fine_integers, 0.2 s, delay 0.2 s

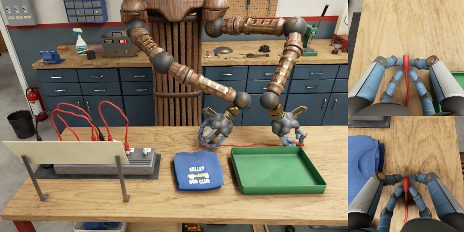R 641 154 29, 1 -58 -81, -71 56 -42, 31, tips 0 -26 179, 26 0 179, 1 25 179, -25 0 179. L 642 606 30, 0 59 -81, 71 57 41, 31, tips 0 26 179, 25 0 179, 1 -25 178, -26 1 178. Base. Camera 1666 50 787, -86 -4 -51, -3 100 -3
64137,15350,2888,10833,-25729,8364,3132,0,-2616,17913,2551,8,17881,59,2476,17876,-2467,4,17885,64235,60614,3011,-10626,-25689,-8335,3139,0,2563,17854,2525,49,17876,101,-2536,17827,-2577,62,17827,0,0,0

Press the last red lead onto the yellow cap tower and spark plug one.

64160,15356,2879,10832,-25730,8361,3136,0,-2608,17909,2575,9,17893,13,2532,17813,-2450,14,17883,64223,61903,2970,-10628,-25686,-8334,3084,0,2562,17851,2551,45,17889,49,-2475,17893,-2469,39,17894,11,5,1
